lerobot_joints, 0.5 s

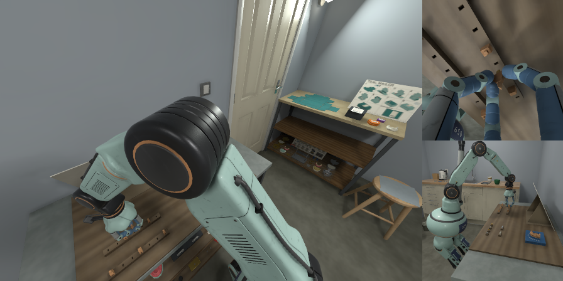R joints -31 22 105 -7 46 96, 392 245 68, -1 0 -100, 50 -87 0, 11, tips 0 -7 147, 20 12 146, -8 5 147. Torso joints 239. Base. Camera 41 155 650, 60 -51 -61, -64 -77 0
{"j1.pos": -31.1, "j2.pos": 22.1, "j3.pos": 104.7, "j4.pos": -6.7, "j5.pos": 45.7, "j6.pos": 95.6, "grip.pos": 7, "thumb_x.pos": 0.0, "thumb_y.pos": -7.0, "thumb_z.pos": 146.6, "index_x.pos": 20.0, "index_y.pos": 11.6, "index_z.pos": 146.5, "middle_x.pos": -8.4, "middle_y.pos": 4.8, "middle_z.pos": 146.9, "t1.pos": 238.9, "forward.pos": 0.0, "left.pos": 0.0, "turn_left.pos": 0.0}

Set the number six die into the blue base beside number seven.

{"j1.pos": -18.7, "j2.pos": 17.1, "j3.pos": 106.7, "j4.pos": -3.8, "j5.pos": 49.6, "j6.pos": 93.4, "grip.pos": 5, "thumb_x.pos": 0.0, "thumb_y.pos": -5.8, "thumb_z.pos": 146.5, "index_x.pos": 18.0, "index_y.pos": 10.9, "index_z.pos": 146.1, "middle_x.pos": -6.4, "middle_y.pos": 4.1, "middle_z.pos": 146.0, "t1.pos": 238.9, "forward.pos": -0.2, "left.pos": 0.1, "turn_left.pos": 0.0}
